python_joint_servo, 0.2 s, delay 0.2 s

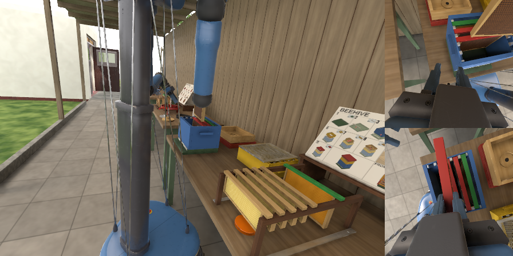R joints -34 8 121 8 -105 -16, 433 54 1081, 25 32 -91, 80 -60 1, 19. L joints 35 0 109 41 -103 -75, 454 305 1010, 39 -50 -77, -79 -61 0, 36. Torso joints 809. Base. Camera -564 -690 1227, 75 59 -29, 64 -76 9
right.servo_j([-0.589, 0.133, 2.104, 0.134, -1.836, -0.277])
right.gripper.move(0.019)
left.servo_j([0.614, 0.006, 1.908, 0.715, -1.804, -1.310])
left.gripper.move(0.036)
torso.move(0.809)
base.move(0.000, 0.000, 0.000)

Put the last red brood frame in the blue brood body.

right.servo_j([-0.636, 0.183, 2.046, 0.164, -1.838, -0.323])
right.gripper.move(0.000)
left.servo_j([0.614, 0.005, 1.910, 0.716, -1.804, -1.310])
